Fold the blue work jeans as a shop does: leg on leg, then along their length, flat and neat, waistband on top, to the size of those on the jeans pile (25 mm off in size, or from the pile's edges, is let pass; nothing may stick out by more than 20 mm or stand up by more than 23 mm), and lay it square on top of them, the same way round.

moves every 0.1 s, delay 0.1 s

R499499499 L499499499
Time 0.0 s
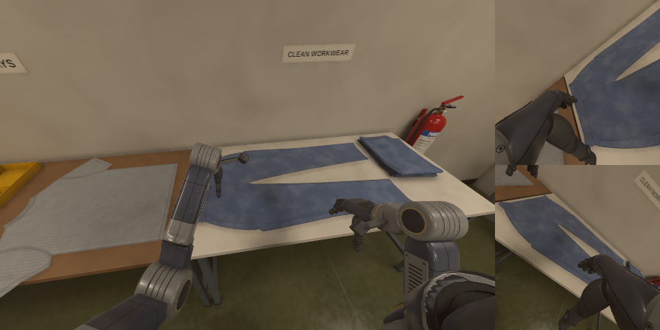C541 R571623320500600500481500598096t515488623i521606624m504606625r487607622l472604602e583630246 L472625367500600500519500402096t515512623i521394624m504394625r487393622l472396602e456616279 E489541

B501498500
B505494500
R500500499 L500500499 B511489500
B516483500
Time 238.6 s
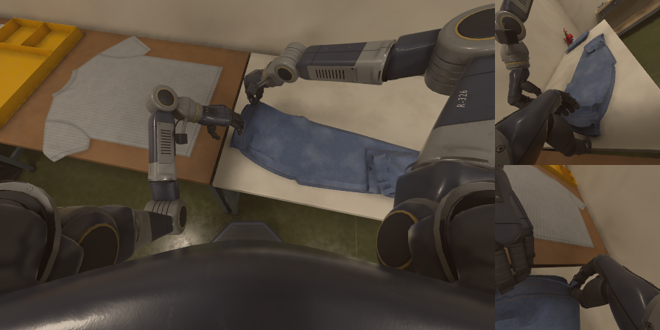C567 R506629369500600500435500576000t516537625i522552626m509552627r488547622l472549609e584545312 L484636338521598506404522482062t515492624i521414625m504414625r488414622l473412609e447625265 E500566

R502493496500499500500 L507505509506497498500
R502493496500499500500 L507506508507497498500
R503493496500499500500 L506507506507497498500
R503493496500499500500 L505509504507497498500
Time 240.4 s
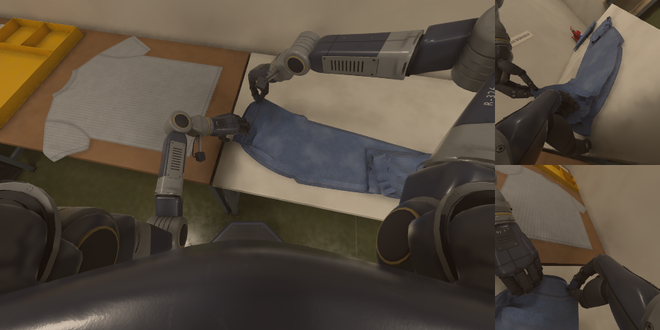C567 R510622366500600500432500573000t516537625i522552626m509552627r488547622l472549609e590540309 L490650344525593527407531480062t515492624i521414625m504414625r487414622l473412609e448627254 E500566

L500499501500501499500
L499499502501503498500
L499498502501504497500
L499498503501505497500
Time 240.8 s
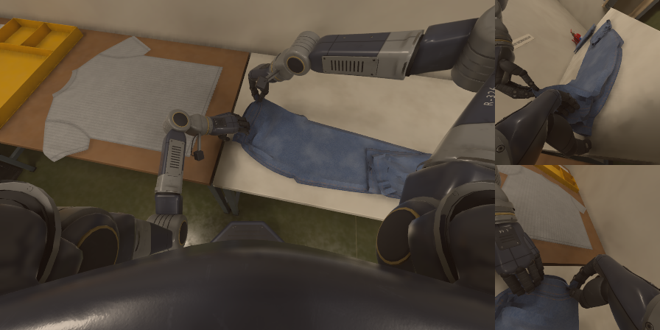C567 R510622366500600500432500573000t516537625i522552626m509552627r488547622l472549609e590540309 L490650345529592527407534483062t515492624i521414625m504414625r488414622l473412609e448627256 E500566

L499497505502506496500
L499497506502507495500
L499497506502508495500
L499498506502508495500
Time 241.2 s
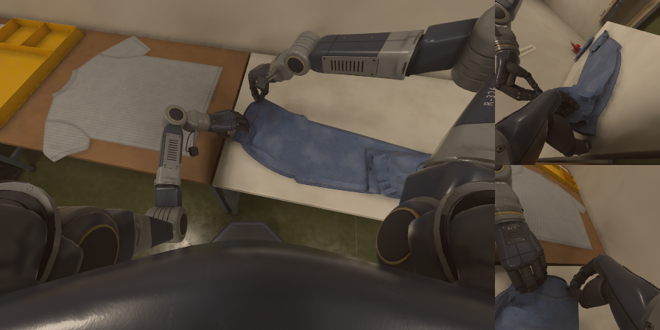C567 R510622366500600500432500573000t516537625i522552626m509552627r488547622l472549609e590540309 L490649348536589526408540493062t515492624i521414625m504414625r488414622l473412609e448626260 E500566

L499498505502508495500
L500499505503508495500
L500499505502508495500
L500500505501508495500
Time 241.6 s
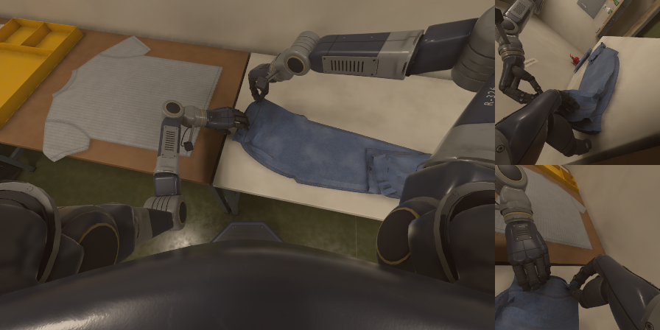C567 R510622366500600500432500573000t516537625i522552626m509552627r488547622l472549609e590540308 L491649350547585524412547506062t515492624i521414625m504414625r488414622l473412609e447624267 E500566

L500500505502508495500
L501500505502508495500
L501500505501508495500
L502500504501509495500
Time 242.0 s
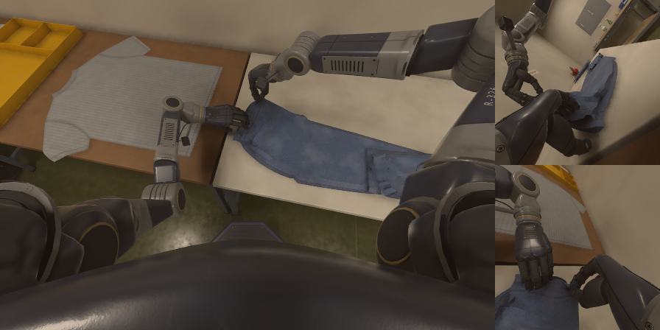C567 R510622366500600500432500573000t516537625i522552626m509552627r488547622l472549609e590540308 L491649353556581520417553518062t515492624i521414625m504414625r488414622l473412609e446621275 E500566

L503499502501508496500
L507499500501505497500
L512500498
L515500497500501500500
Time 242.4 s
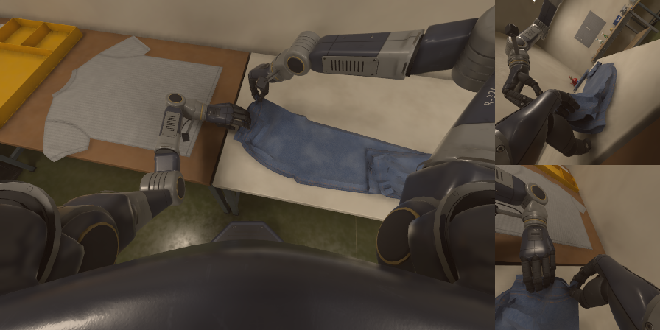C567 R510622366500600500432500573000t516537625i522552626m509552627r488547622l472549609e590540308 L494649354562577515423558526062t515492624i521414625m504414625r488414622l473412609e446618281 E500566

L516499496
L513499497
L509500497
hold
